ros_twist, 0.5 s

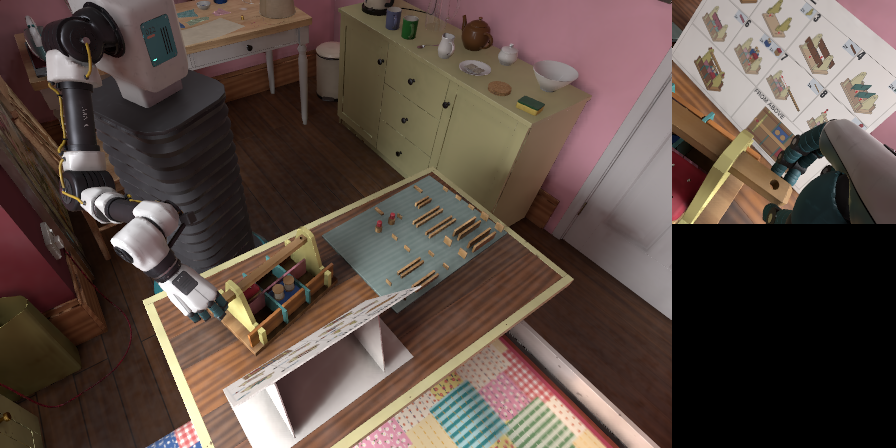R 534 -396 169, 0 15 -99, 100 -6 -1, 24, tips 15 27 124, 23 67 126, 6 66 125, -10 40 66, -21 39 60. Base. Camera 995 -667 966, -34 58 -74, 85 52 3

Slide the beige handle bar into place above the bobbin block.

twist: {linear: {x: 0.000, y: 0.003, z: -0.002}, angular: {x: 0.00, y: 0.00, z: 0.00}}
gripper: {position: 0.002}
thumb: {thumb_x: 0.001, thumb_y: 0.018, thumb_z: -0.003}
index: {index_x: -0.001, index_y: -0.012, index_z: -0.004}
middle: {middle_x: 0.000, middle_y: -0.011, middle_z: -0.004}
ring: {ring_x: 0.000, ring_y: 0.001, ring_z: -0.003}
little: {little_x: 0.000, little_y: 0.000, little_z: -0.004}
cmd_vel: {linear: {x: 0.000, y: 0.000}, angular: {z: 0.000}}
